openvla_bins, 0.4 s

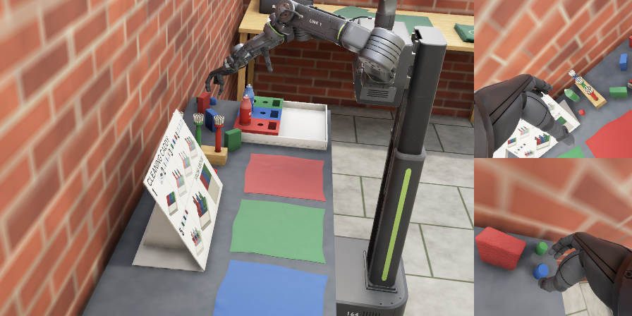R -95 -282 2347, -15 92 37, -79 -33 52, 46, tips 13 10 104, 20 68 106, 5 69 105, -8 33 55, -18 33 50. L 50 -277 1702, -4 87 50, 99 11 -11, 81, tips 13 10 103, 18 -89 104, 3 -90 105, -11 -90 102, -24 -88 86. Base. Camera 996, 4 -87 -50

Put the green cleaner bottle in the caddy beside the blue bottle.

127 128 128 127 134 131 144 128 128 128 128 128 128 128 128 128 128 128 128 128 128 128 128 128 128 128 128 128 255 128 128 128 128 128 128 128 128 128 128 128 128 128 128 128 128 128 128
